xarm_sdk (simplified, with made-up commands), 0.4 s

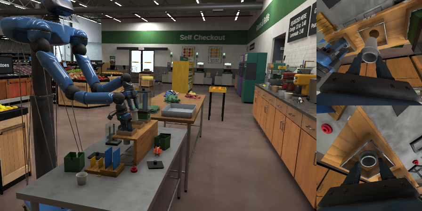R 660 -151 201, 16 27 -95, -85 52 0, 52. L 645 3 317, 38 -22 -90, 50 86 0, 42. Base. Camera 1231 -1536 634, -26 95 -18, 96 26 3
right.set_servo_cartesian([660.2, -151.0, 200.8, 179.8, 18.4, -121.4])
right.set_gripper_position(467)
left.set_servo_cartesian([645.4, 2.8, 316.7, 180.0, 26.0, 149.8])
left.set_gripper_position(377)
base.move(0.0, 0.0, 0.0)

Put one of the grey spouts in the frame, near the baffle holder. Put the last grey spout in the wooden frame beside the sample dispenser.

right.set_servo_cartesian([660.0, -152.0, 204.2, 179.8, 18.4, -121.4])
left.set_servo_cartesian([646.2, 4.6, 318.0, 180.2, 26.1, 149.6])
left.set_gripper_position(289)
base.move(0.0, -0.1, 0.0)
